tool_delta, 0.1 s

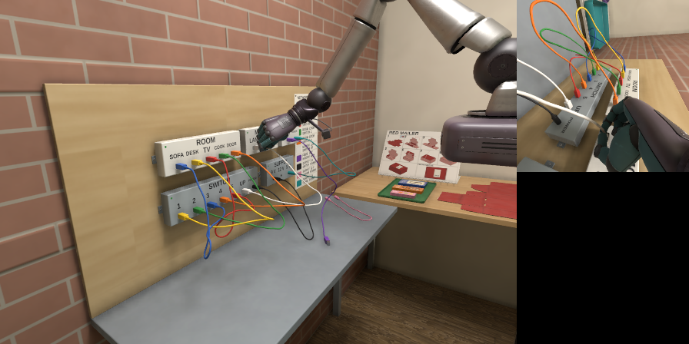R 5 162 956, -58 67 46, -62 0 -79, 0, tips 18 36 105, 19 51 107, 6 43 66, -9 40 59, -21 40 53. Base. Camera 1278, -1 24 97, 100 4 0

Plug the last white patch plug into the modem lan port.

R489500509500500500500t501513495i502489493m500500498r500501499l500501499 B500500500
